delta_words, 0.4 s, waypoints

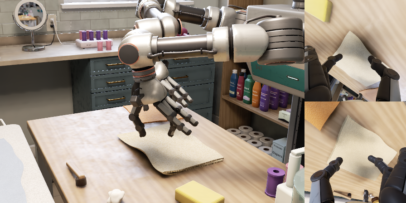R 21 397 1136, 14 99 -7, 90 -16 -41, 64, tips 0 -42 145, 23 102 129, 0 40 147, -23 102 129. L 15 398 936, 21 98 -1, -89 19 41, 65, tips 0 43 145, 23 -99 132, 0 -40 147, -23 -103 129. Base. Camera 506, 0 32 95, 100 -1 0

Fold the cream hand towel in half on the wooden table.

R right 51 up 12 near 8 cw 24 tipleft 7 close 1t500499500i500500500m500500500r500500500 L left 18 up 12 away 30 tipaway 2 cw 24 tipleft 7 close 1t500500500i500496496m500500500r500500500 B500500500
